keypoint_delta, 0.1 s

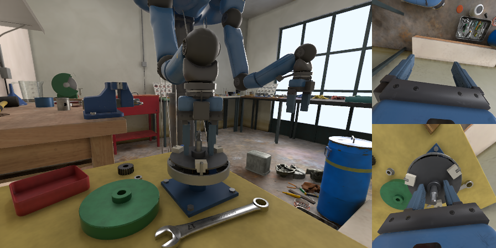R 30 141 386, -1 100 0, 100 1 1, 46. L 477 86 732, 0 100 0, 88 0 48, 94. Base. Camera 248, 0 20 98, 100 -1 0

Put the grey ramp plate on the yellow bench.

R500504500500501500500501500 L500500500 B500500500
